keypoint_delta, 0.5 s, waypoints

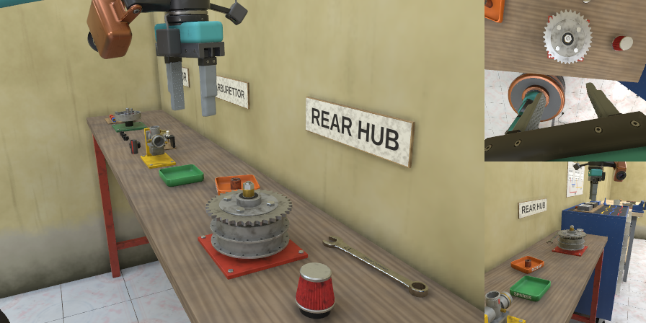R -80 113 662, 0 100 0, 67 0 -74, 70. Camera 385, -1 30 95, 100 3 0

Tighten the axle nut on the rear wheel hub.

done
